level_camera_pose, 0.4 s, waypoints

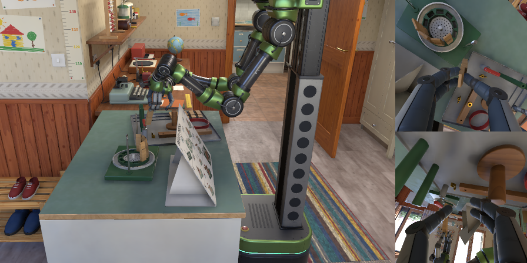R -181 656 1882, -4 66 -75, 93 30 21, 32, tips 0 -25 145, 12 24 147, -12 24 147. L -204 560 1581, -18 98 -1, -53 -9 85, 3, tips 0 10 144, 12 -9 146, -12 -10 146. Base. Camera 790, 1 39 92, 100 -2 0
R455664720496566425593530521032t500500500i500500500m500500500 L449640645482598499447491585003t500500500i500500500m500500500 B500500500

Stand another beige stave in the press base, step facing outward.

R459670741496591458595516526032 L430636627503600495422505563000t500475486i500520490m500520490
